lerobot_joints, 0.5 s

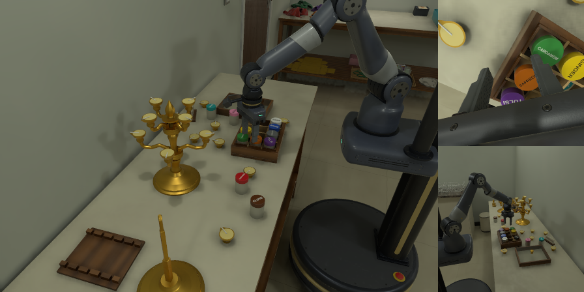R joints -28 45 78 0 57 -17, 503 235 109, -1 0 -100, 71 -70 0, 52. Torso joints 507. Base. Camera 321 1194 729, 24 -79 -57, -96 -30 0
{"j1.pos": -27.8, "j2.pos": 45.1, "j3.pos": 77.8, "j4.pos": 0.1, "j5.pos": 57.5, "j6.pos": -17.4, "grip.pos": 47, "t1.pos": 507.1, "forward.pos": 0.0, "left.pos": 0.0, "turn_left.pos": 0.0}

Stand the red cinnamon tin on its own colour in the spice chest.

{"j1.pos": -41.0, "j2.pos": 54.2, "j3.pos": 61.2, "j4.pos": 0.0, "j5.pos": 64.7, "j6.pos": -4.2, "grip.pos": 53, "t1.pos": 507.1, "forward.pos": 0.0, "left.pos": -0.2, "turn_left.pos": 0.0}
